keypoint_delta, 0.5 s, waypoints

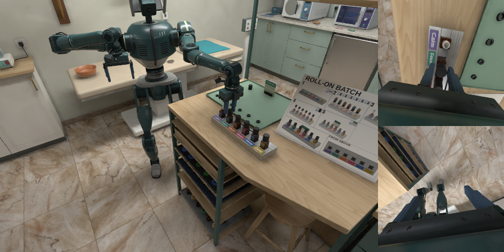R -370 454 1048, 0 100 0, -97 0 -22, 110. L 179 583 903, 0 100 0, 88 -1 47, 32. Base. Camera 685, -2 60 80, 100 4 0

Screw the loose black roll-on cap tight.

R500500500 L501501500473500471526500528
